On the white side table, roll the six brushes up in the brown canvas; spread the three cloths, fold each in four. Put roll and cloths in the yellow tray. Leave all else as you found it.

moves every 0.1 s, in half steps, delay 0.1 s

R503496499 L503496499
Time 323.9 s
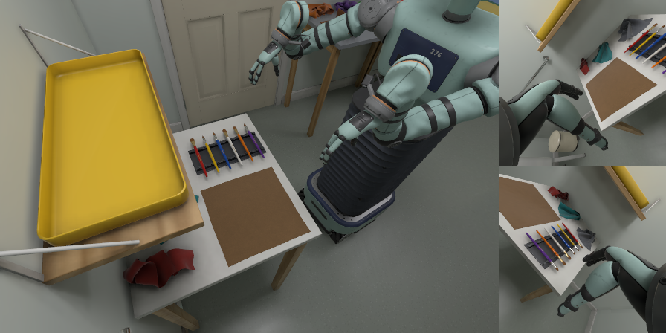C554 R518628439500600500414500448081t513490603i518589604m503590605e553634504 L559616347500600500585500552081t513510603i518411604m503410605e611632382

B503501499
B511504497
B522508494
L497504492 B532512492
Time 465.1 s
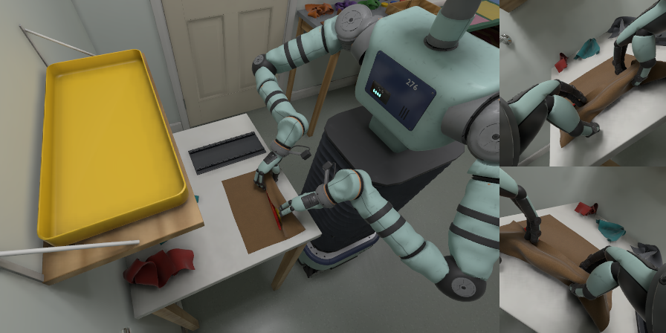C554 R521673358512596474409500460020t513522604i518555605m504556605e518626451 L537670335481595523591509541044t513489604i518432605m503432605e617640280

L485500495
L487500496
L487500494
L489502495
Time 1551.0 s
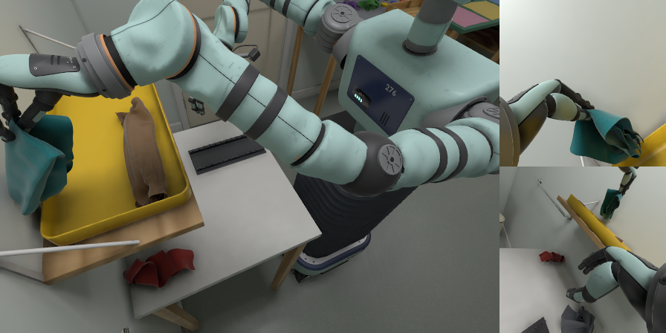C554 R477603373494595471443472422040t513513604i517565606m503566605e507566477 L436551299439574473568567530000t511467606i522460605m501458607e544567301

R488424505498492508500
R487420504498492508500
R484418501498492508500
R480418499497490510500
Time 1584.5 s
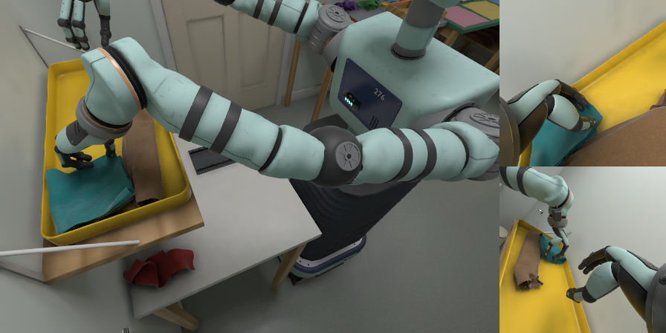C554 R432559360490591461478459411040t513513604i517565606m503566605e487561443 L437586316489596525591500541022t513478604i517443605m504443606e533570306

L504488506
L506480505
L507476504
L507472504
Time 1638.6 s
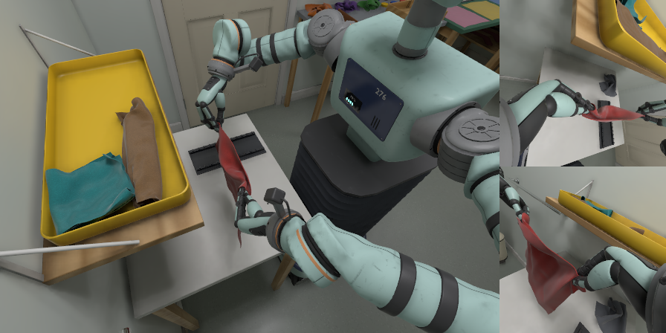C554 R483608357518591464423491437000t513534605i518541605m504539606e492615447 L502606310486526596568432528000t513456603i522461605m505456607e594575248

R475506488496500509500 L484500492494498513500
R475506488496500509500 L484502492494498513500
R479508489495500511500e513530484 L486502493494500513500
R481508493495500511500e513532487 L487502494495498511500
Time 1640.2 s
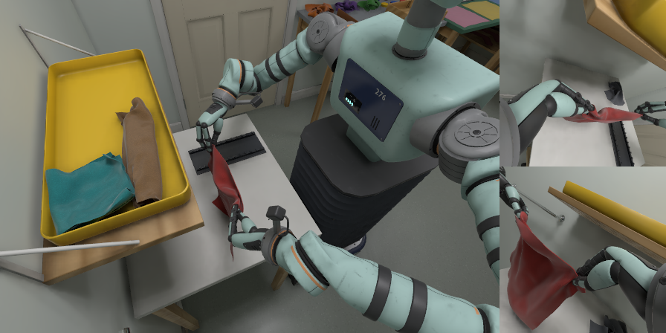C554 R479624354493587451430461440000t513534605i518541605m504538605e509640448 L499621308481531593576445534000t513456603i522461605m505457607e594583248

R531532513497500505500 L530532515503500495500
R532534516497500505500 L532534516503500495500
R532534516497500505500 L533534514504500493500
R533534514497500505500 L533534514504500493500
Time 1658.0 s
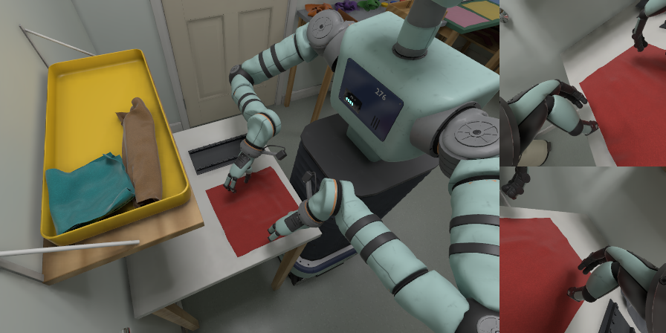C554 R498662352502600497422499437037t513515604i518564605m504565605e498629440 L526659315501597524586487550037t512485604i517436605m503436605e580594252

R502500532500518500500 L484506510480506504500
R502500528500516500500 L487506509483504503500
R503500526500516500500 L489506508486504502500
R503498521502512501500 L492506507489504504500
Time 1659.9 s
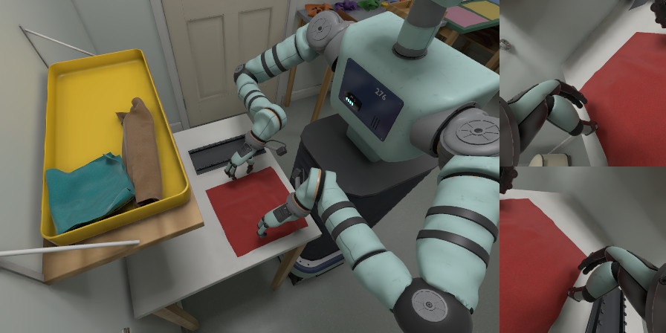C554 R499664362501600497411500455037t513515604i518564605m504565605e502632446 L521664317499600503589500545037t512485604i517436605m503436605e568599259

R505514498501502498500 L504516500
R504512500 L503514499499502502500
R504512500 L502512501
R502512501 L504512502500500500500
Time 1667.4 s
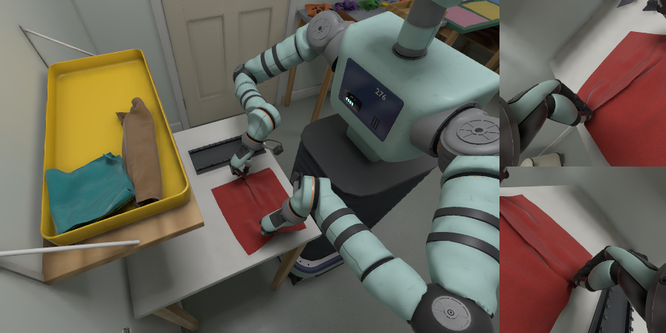C554 R501664362517599500411515456000t509536604i516538604m504542605e501631445 L521664317511599513592485537000t510466604i516464603m504458606e571594257

R501462503510500480500t503503498i502500500m499499499 L502460501510500480500
R500460500511500479500t503501499i502501501m499500500 L502458501509500478500
R500458500509500478500t502501499 L500458500509500478500
R502458501510500476500 L499460502510500476500
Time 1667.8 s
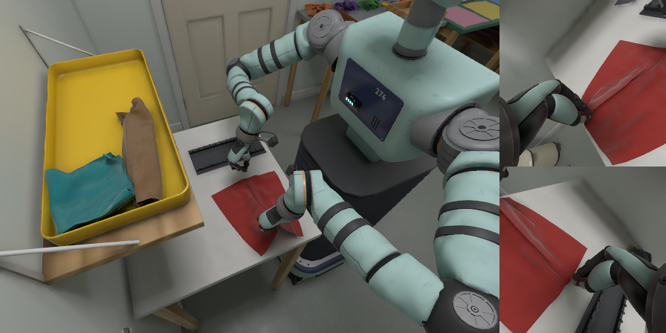C554 R501656363531595506415531458000t510535603i518540605m503542605e495624442 L521656317526595519588469536000t510466604i516464603m504458606e570586256

R502462501512500477500 L501462503510500476500
R500464500511500479500 L502462501510500480500
R502466501507500481500 L502466501509500482500
R502468501506500483500m501499499 L502470501506500483500
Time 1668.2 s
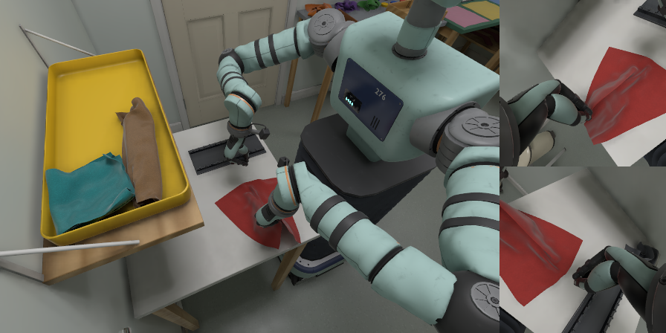C554 R501648363547587514422548461000t510535603i518540605m503543605e490614439 L521648317541587526581452533000t509466604i516464603m504457606e569579257

R502474501507500486500 L502476501505500485500
R502482501505500489500 L501482503505500489500
R500490500 L504488502503500495500
R502494501 L502494501
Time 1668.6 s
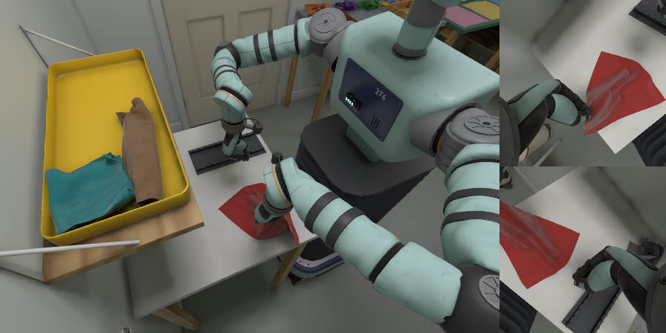C554 R502643363556581517427559464000t511535603i518540605m504542605e487608437 L522643318551581530575442530000t509466604i516464603m504457606e568576258

hold
hold
hold
hold
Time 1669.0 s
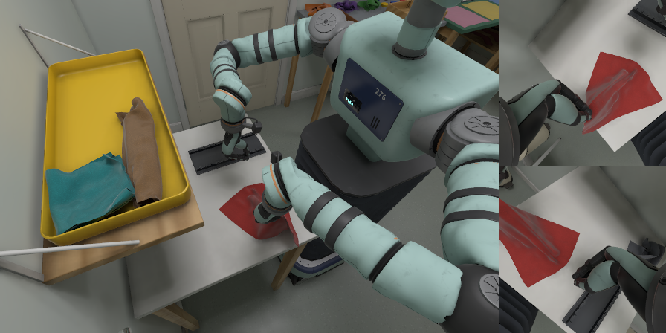C554 R502642363557580517428559464000t511535603i518540605m504542605e487608437 L522642318551580530575441530000t509466604i516464603m504457606e568576258

Rt502503500
L503498499
hold
hold
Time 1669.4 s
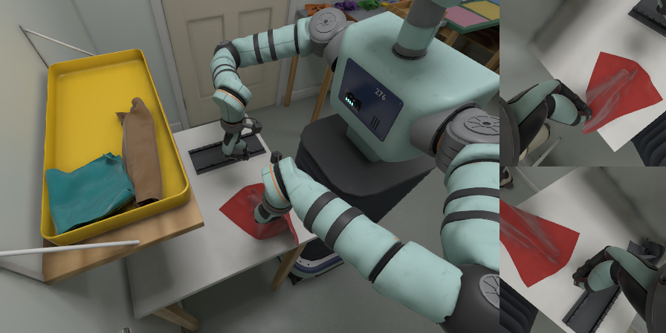C554 R502642363557580517428559464000t511535604i519540605m504543605e487608437 L522642317551580530575441530000t509466604i516464603m504457606e568576258

L502498501
hold
hold
R502498501
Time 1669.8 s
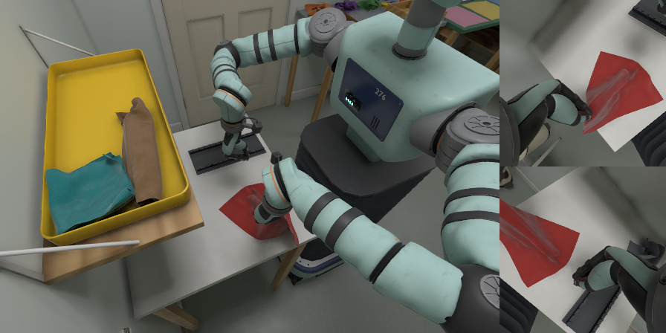C554 R502642363557580517428559464000t511535604i519541605m504543605e487608437 L522642317551580530575441530000t509466604i516464603m504457606e568576258

R503506499497500505500t501500499i500501500m500501500
R504514496494500513500t501492500i501509501m500508500
R505520494491498518500t501485501i500517501m500515501e513534500
R505526494492500521500t501484501i500519501m500516500e516542499
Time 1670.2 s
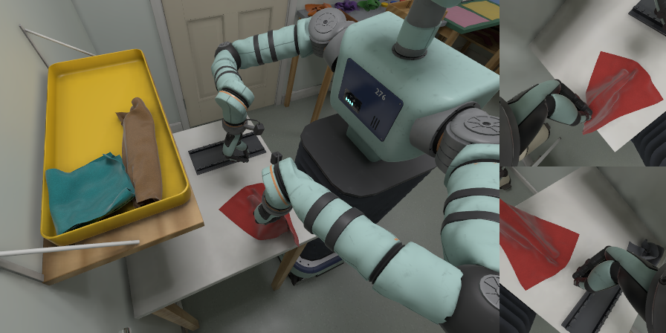C554 R502644362553583516425555463000t511534604i519542605m504545605e488610437 L522642317551580530575441530000t509466604i516464603m504457606e568576258

R508528493491500522500t501489500i499513499
R509528491490500524500t501501500i499500499m500499500
R510526489489500521500t501499500i499501499m500501500
R513526488491500522500t500493500i499506500m500506500
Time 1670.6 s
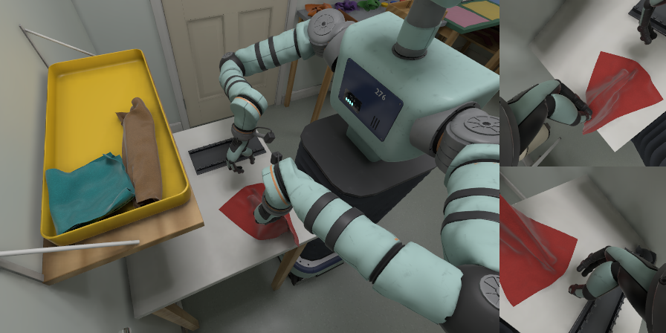C554 R502651360538592510417539459026t512520604i518559605m504559605e491618437 L522642317551580530575441530000t509466604i516464603m504457606e568576258

R513526488492502525500t500486500i500514500m500514500
R512528486490502524500i500512500
R512528486490502524500t500492500m500508500
R513526487493502523500
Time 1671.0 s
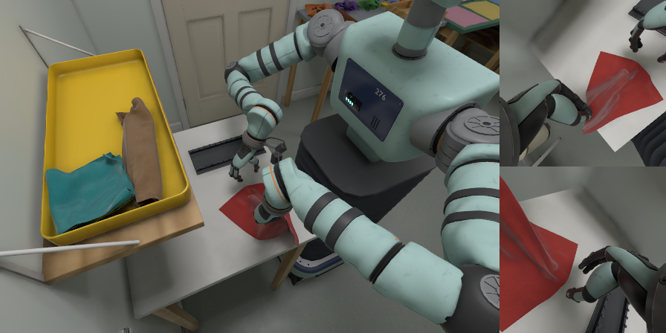C554 R504658357522598503412521458045t512511605i518569605m504569606e495625436 L522642317551580530575441530000t509466604i516464603m504457606e568576258

R513524487494502521500
R511524487493502519500
R508522493496502513500
R506520496498500508500
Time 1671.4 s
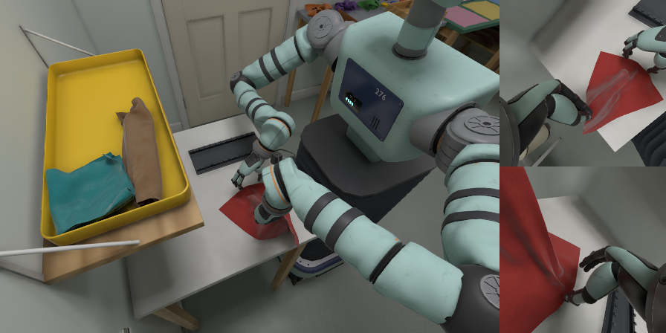C554 R506664353506600498409504459052t512507605i518571605m504572605e500632434 L522642317551580530575441530000t509466604i516464603m504457606e568576258

R505520498498500504500
R502518501
R501516503
R502514501
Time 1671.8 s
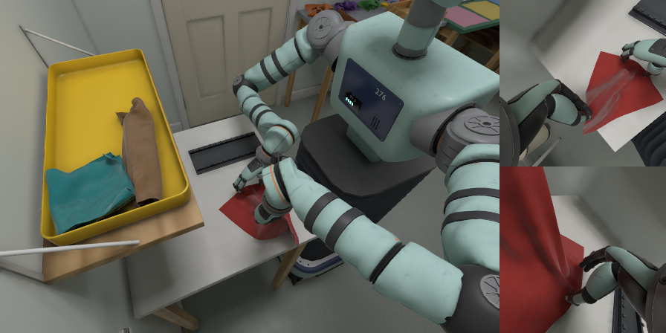C554 R506669353502600497409500459052t512507605i518571605m504572605e502634434 L522642317551580530575441530000t509466604i516464603m504457606e568576258

R502514501
R502512501
R502508501
R502504501
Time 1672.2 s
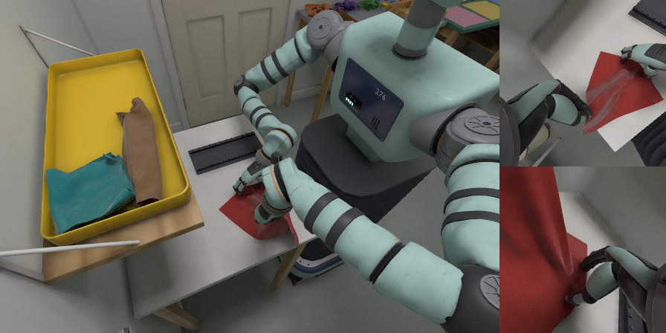C554 R506673353502600497409500459052t512507605i518571605m504572605e502635434 L522642317551580530575441530000t509466604i516464603m504457606e568576258

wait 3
R501500503
hold
R502502501m499500500
hold
hold
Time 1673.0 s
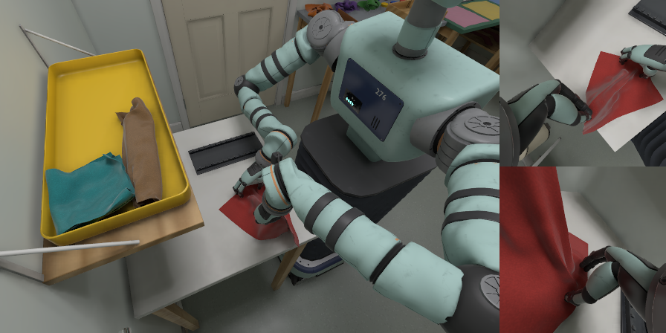C554 R506674352502600496409500459052t512507605i518571605m504572605e503635435 L522642317551580530575441530000t509466604i516464603m504457606e568576258

Rt500505500i500494500m500495500
hold
Rm500495501
Rt500504500i500495500m500496501
Rt500504500i500495500m500496501
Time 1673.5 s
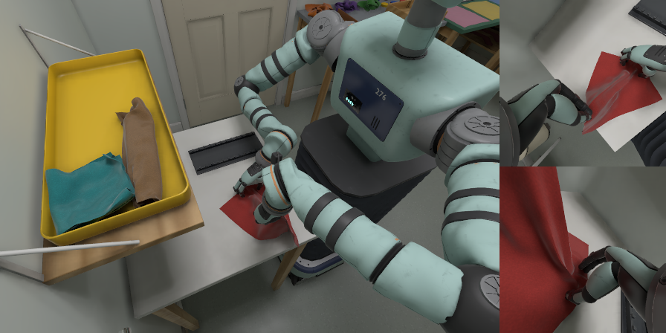C554 R506674352502600496409500459044t512510605i518566605m503568605e503635435 L522642317551580530575441530000t509466604i516464603m504457606e568576258

Rt500504500m500495500
Rt500504500i500495500
R502502501t500504500i500496500m500496500
Rt500505500i500496500m500496501
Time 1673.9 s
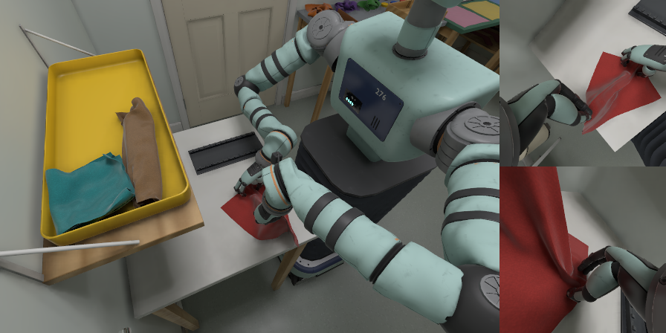C554 R506674352502600496409500459036t512514605i518561605m503563605e503635435 L522642317551580530575441530000t509466604i516464603m504457606e568576258

R501502503i500496500m500496501
Rt500505500i500496500m500496501
Rt500505500i500496500m500496500
Rt500505500i500496500m500496500
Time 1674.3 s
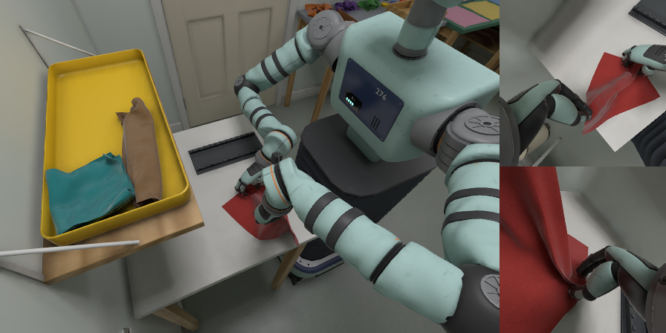C554 R506674352502600496409500459027t513518605i518556605m504558605e502635435 L522642317551580530575441530000t509466604i516464603m504457606e568576258

Rt500506499i500496500m500496500
R502504501t500506500i500495500m500496501
Rt500505500i500495500m500496501
R502502501t500504500i500495500m500496501
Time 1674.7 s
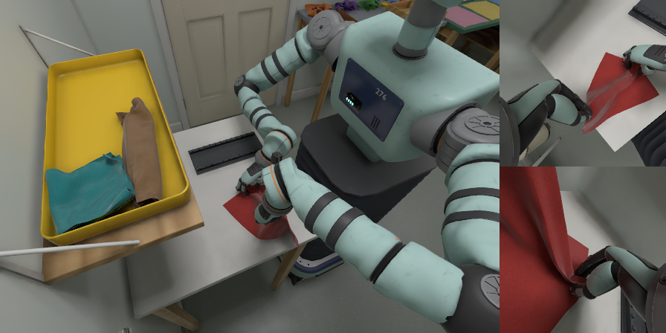C554 R506674352502600496409500459017t512523604i518551605m504553605e503635435 L522642317551580530575441530000t509466604i516464603m504457606e568576258

Rt500505500i500495500m500496500
Rt500506500i500495500m500496500
Ri500495500m500496501
Rt500506499i500495499m500496500
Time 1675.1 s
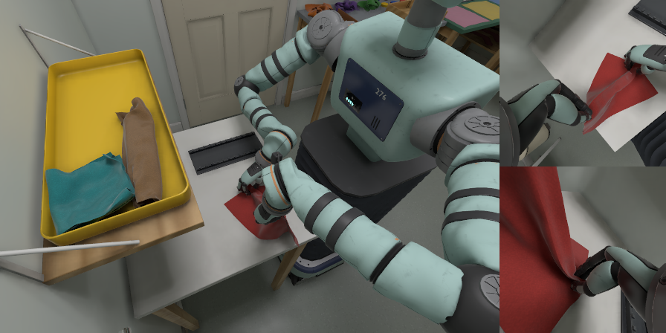C554 R506674352502600496409500459007t512527605i518545606m504548605e503635434 L522642317551580530575441530000t509466604i516464603m504457606e568576258

R501502503t500506499i500494498m500496500
Rt500506499m500495500
Rt500502500
Ri499500500m500495500
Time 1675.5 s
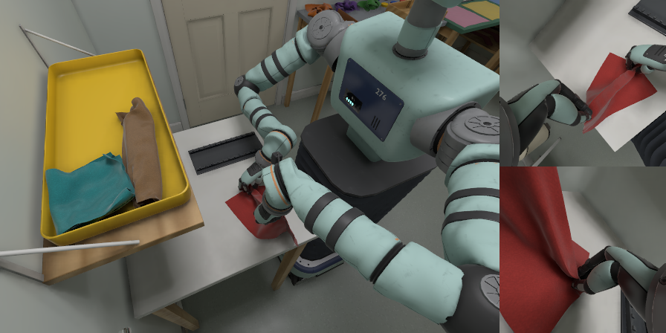C554 R506674352502600496409500459001t512529605i518543605m504544605e502635435 L522642317551580530575441530000t509466604i516464603m504457606e568576258

Rt501510497i499495498m500498499
Rt502518494i498490496m500496498
Rt503525490i498485493m500494496
hold
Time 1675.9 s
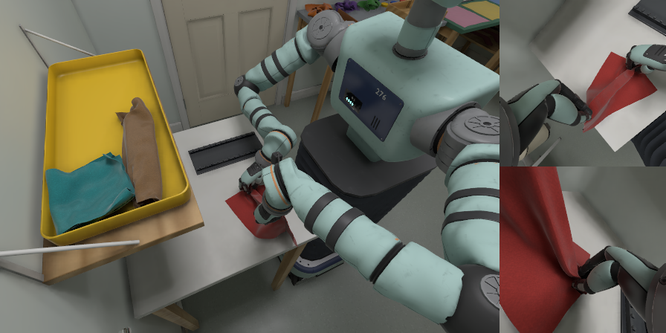C554 R506674352502600497409500459000t512530605i517543606m503542605e502635435 L522642317551580530575441530000t509466604i516464603m504457606e568576258

hold
hold
Ri497486494m502494497
hold
hold
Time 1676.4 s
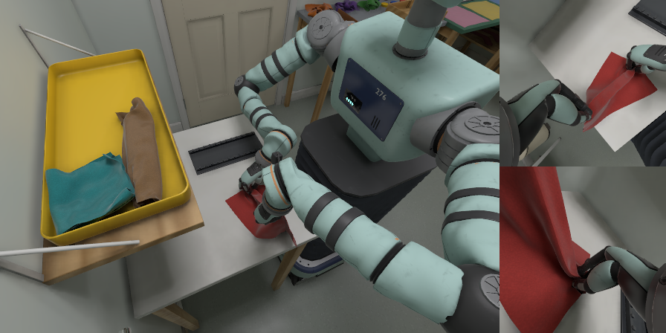C554 R506674353502600497409500459000t512530605i519542605m502542605e502635435 L522642317551580530575441530000t509466604i516464603m504457606e568576258

R502504501i499486493
hold
hold
R502502501m500493496
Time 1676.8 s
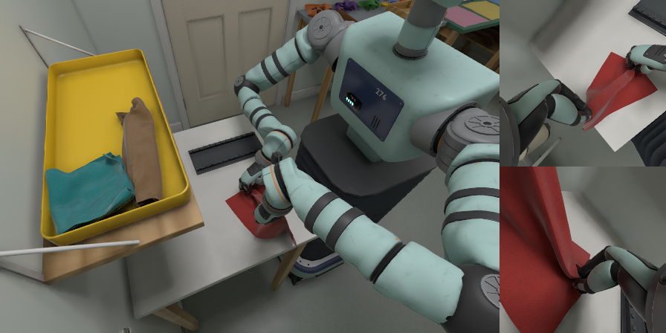C554 R506674352502600496409500459000t512530605i517542605m504543605e503635435 L522642317551580530575441530000t509466604i516464603m504457606e568576258

hold
hold
hold
R501502503
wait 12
R501494503501498498500
R500488504500498496500
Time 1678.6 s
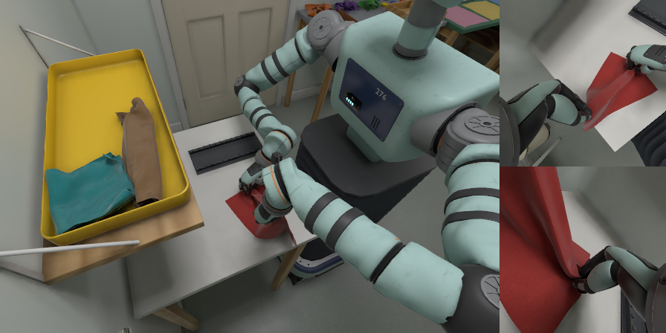C554 R506674352502600496409500459000t512530605i517542605m503543605e503635435 L522642317551580530575441530000t509466604i516464603m504457606e568576258

R496480507499498493500
R496474507500498491500
R498470508503498490500
R498470508504498488500
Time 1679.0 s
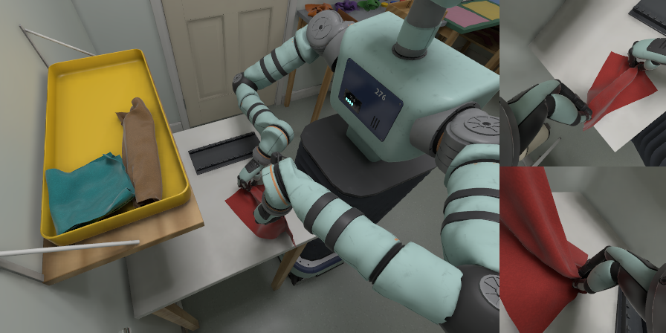C554 R506670354507600497410505457000t512531605i517542605m503543605e501633436 L522642317551580530575441530000t509466604i516464603m504457606e568576258

R496470507504498488500
R496470509504498487500
R495468511507500486500
R495468511508500484500
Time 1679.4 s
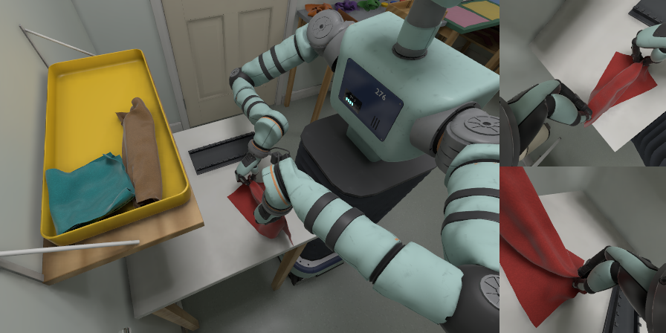C554 R505664355517599500411515456000t512531605i517542605m503543605e498629437 L522642317551580530575441530000t509466604i516464603m504457606e568576258

R495470511509500482500
R495468511509500482500
R495470511507500481500
R495470511507500481500
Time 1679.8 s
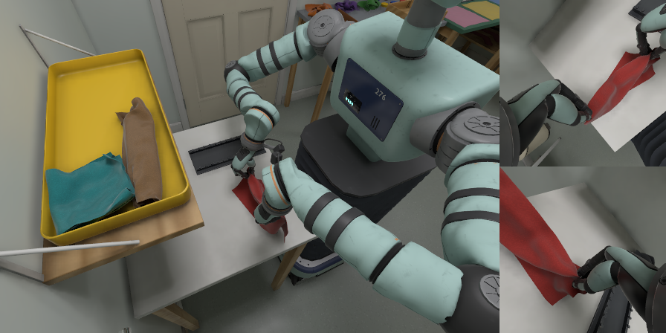C554 R504658358529595506414529458000t512530605i517542605m503543605e494623437 L522642317551580530575441530000t509466604i516464603m504457606e568576258

R496470509509500482500
R496470507508500484500
R496472507508500484500
R498472508509500482500
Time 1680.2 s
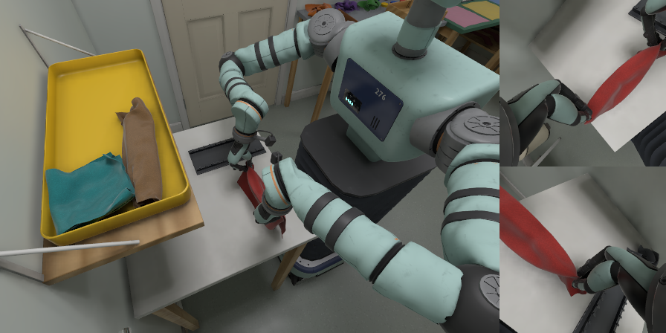C554 R503652360542590511419543460000t512530605i517542605m503543605e490616437 L522642317551580530575441530000t509466604i516464603m504457606e568576258

R498472508509500482500
R497476505505500485500
R498480504504500488500
R500484504504500491500
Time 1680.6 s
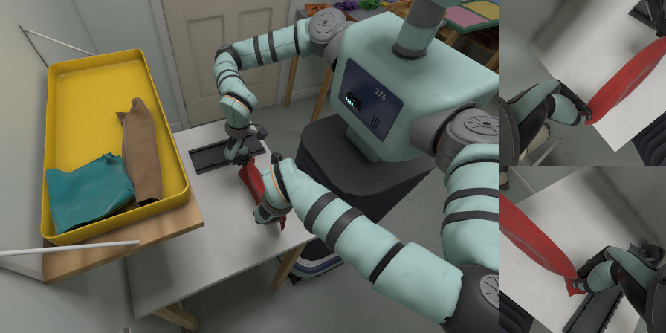C554 R503646361553583516425555463000t512530605i517542605m503543605e488610436 L522642317551580530575441530000t509466604i516464603m504457606e568576258

R501490503
hold
hold
hold
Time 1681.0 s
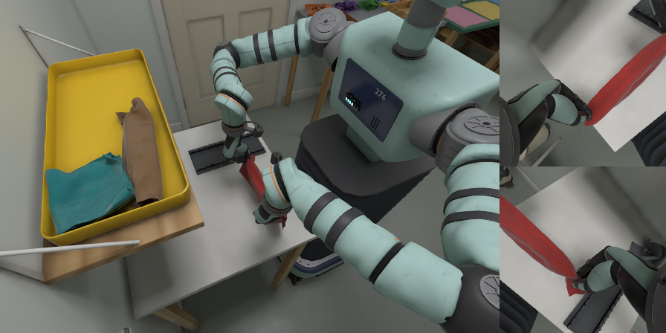C554 R502644362556581518428559464000t512530605i517542605m503543605e487607436 L522642317551580530575441530000t509466604i516464603m504457606e568576258

hold
hold
hold
hold
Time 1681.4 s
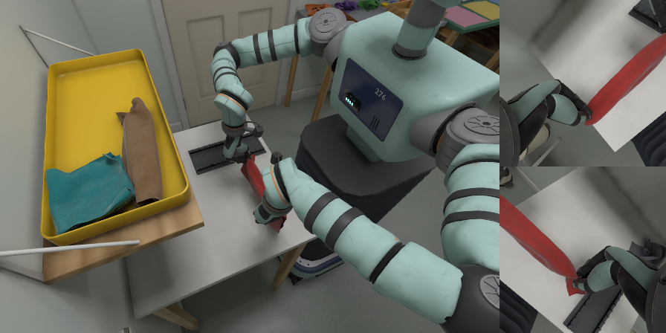C554 R502644362556581518428559464000t512530605i517542605m503543605e487607436 L522642317551580530575441530000t509466604i516464603m504457606e568576258

hold
hold
hold
hold
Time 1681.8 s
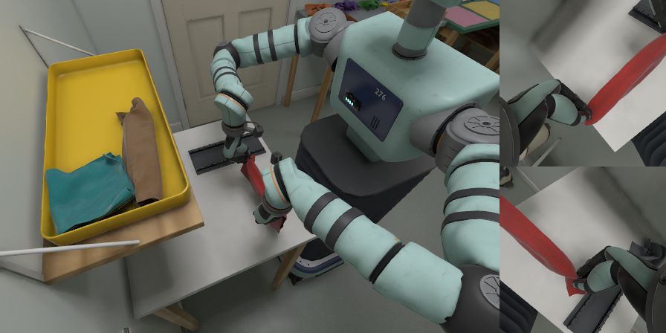C554 R502644362556581518427559464000t512530605i517542605m503543605e487607436 L522642317551580530575441530000t509466604i516464603m504457606e568576258

hold
hold
hold
hold
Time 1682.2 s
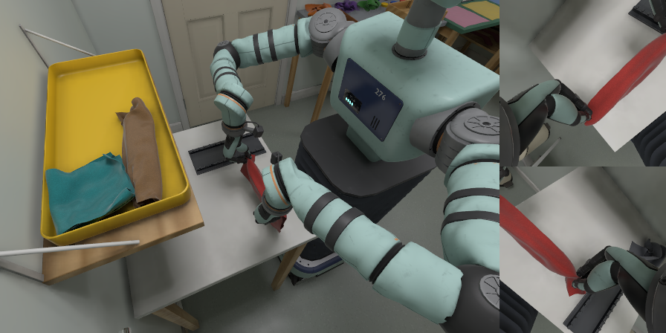C554 R502644362556581518427559464000t512530605i517542605m503543605e487607436 L522642317551580530575441530000t509466604i516464603m504457606e568576258

hold
hold
hold
R498504499 L500504500
R496512498 L496512498
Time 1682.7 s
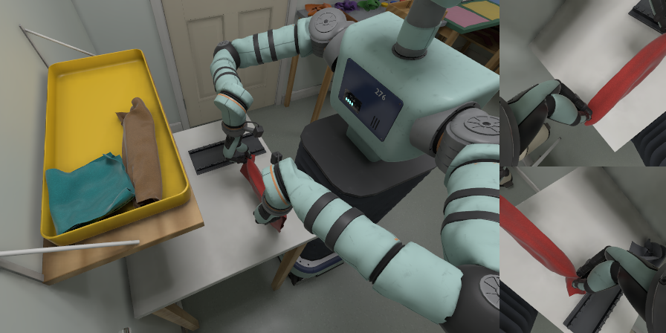C554 R502644362556581518427559464000t512530605i517542605m503543605e487607436 L522643317551580530575441530000t509466604i516464603m504457606e568576258

R492518498 L492518498
R488520496 L488522496
R487520494 L487522494
R487520494e511526492 L487520494
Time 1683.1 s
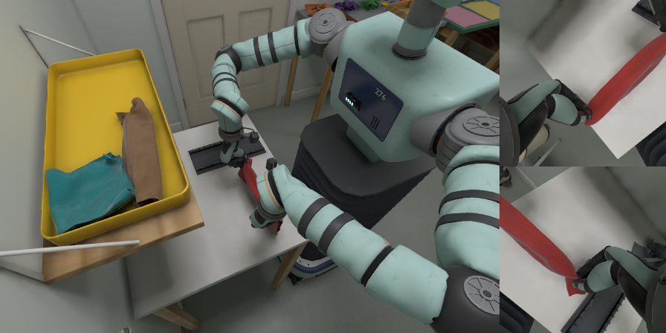C554 R500649361556581518428559464000t512530605i517542605m503543605e488611435 L519647316551580530575441530000t509466604i516464603m504457606e567579258

R483518494 L486518493
R483514494 L481516493
R481512493 L478514491
R479512489 L476514490
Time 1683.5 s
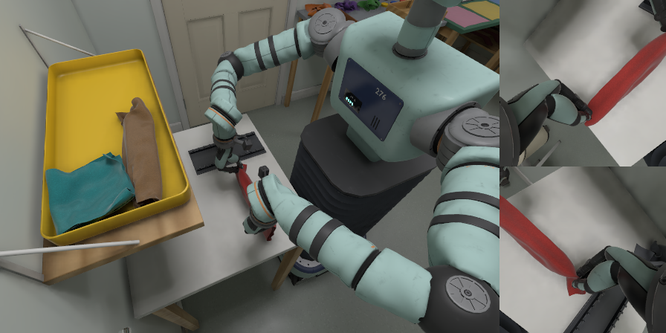C554 R496653359556580518428559464000t512530605i517542605m503543605e490615434 L515652315551580530575441530000t509466604i516464603m504457606e565582259

R479512489 L475514488
R478512491 L475514488
R478514491 L476516490
R479518489 L476520490
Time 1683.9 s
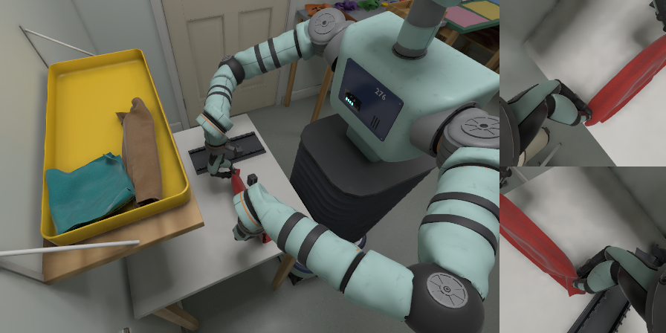C554 R490657356556580518428559464000t512530605i517542605m503543605e491617431 L509656312551580530575441530000t509466604i516464603m504457606e562586261

R478522491 L476522490
R478522491 L475522488
R478522491 L474522489
R479522489e510520480 L476522490
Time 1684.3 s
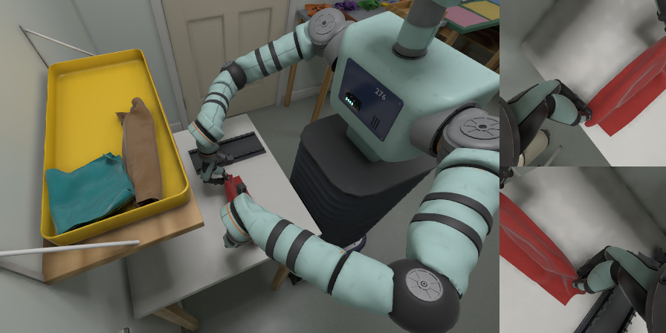C554 R485662354557580518428559464000t512530605i517542605m503543605e492619428 L503661309551580530575441530000t509466604i516464603m504457606e560590264

R480520490 L478520491
R481516493 L480518490
R481512493 L482516491
R484512492 L481514493
